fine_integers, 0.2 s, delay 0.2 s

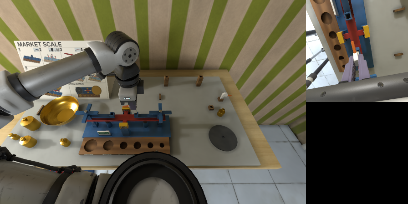R 536 73 196, 0 0 -100, 100 0 0, 9. Base. Head 0 52. Camera 245 0 586, 61 0 -79, 0 -100 0
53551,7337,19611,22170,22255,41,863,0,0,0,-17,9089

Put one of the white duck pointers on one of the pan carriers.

53620,7295,18683,22247,22332,49,0,-3,9,0,-29,9087
